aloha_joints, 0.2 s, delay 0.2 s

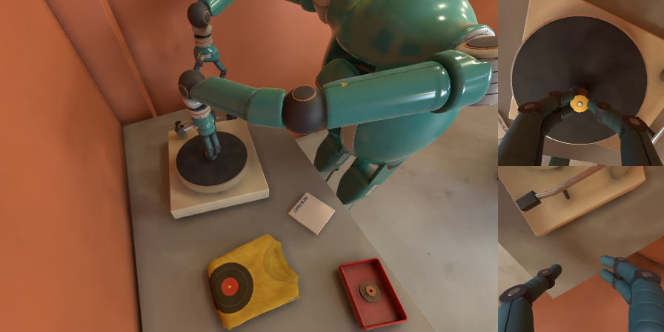R joints 63 87 -56 107 92 -82 66, 422 -390 921, 0 -1 -100, 86 -51 0, 56, tips 0 -37 146, 12 36 147, -12 35 147. L joints 95 7 -73 48 -97 85 -21, 521 -93 873, 0 0 -100, 18 -98 0, 16, tips 0 17 144, 12 -16 146, -12 -16 146. Torso joints 474. Base. Camera 573 471 1447, -19 -60 -78, -93 37 -5
[1.654, 0.130, -1.280, 0.839, -1.690, 1.477, -0.359, 0.13, 0.000, 0.017, 0.144, 0.012, -0.016, 0.146, -0.012, -0.016, 0.146, 1.098, 1.525, -0.980, 1.868, 1.599, -1.438, 1.155, 0.44, 0.000, -0.037, 0.146, 0.012, 0.036, 0.147, -0.012, 0.035, 0.147, 0.474, 0.000, 0.000, 0.000]

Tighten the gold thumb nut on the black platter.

[1.659, 0.143, -1.301, 0.862, -1.672, 1.469, -1.280, 0.01, 0.000, -0.010, 0.130, 0.012, 0.006, 0.136, -0.012, 0.005, 0.136, 1.097, 1.524, -0.981, 1.869, 1.599, -1.438, 1.157, 0.44, 0.000, -0.037, 0.146, 0.012, 0.036, 0.147, -0.012, 0.036, 0.147, 0.474, 0.000, 0.000, 0.000]
